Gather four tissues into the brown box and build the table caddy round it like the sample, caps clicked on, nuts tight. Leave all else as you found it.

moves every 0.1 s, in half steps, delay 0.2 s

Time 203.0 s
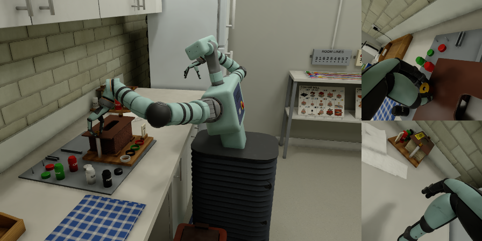C522 R518612712500600500405500530081t513490603i518589604m503590605e599608725 L409625523501600500582499557013t512474604i520447605m505449606e485591484

L501498503502610501500
L502498501502608501500
L502498501502610501500
L502498501502610501500t505482494
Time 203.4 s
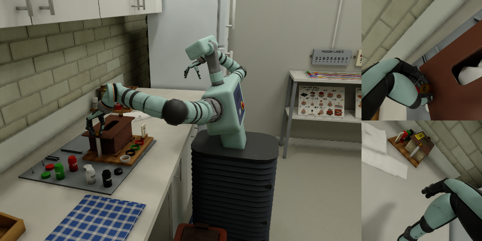C522 R518612712500600500405500530081t513490603i518589604m503590605e599608725 L409625523501600499597499476013t511474604i519448605m505449605e495586480

L502498501502602501500t503486496i499509497m500507497
L502498501502566501500t501495499i500503499m500502499
L503498502502520501500t499500500i500499500m500499500
L503498502500462500500t499500499i500498500m500497500
